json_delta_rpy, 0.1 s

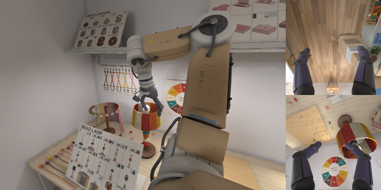R 188 -565 398, -11 -29 -95, 93 -38 1, 64, tips 0 -41 146, 0 40 146. L 436 362 351, 0 0 -100, 0 -100 0, 126, tips 0 75 146, 0 -74 147. Base. Head -69 19. Camera 52 -88 650, 34 -88 -33, -93 -36 0

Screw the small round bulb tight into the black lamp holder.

{"right": {"position": {"x": -2.7, "y": 5.0, "z": 0.5}, "rotation": {"roll": 0.0, "pitch": 0.0, "yaw": 0.5}}}
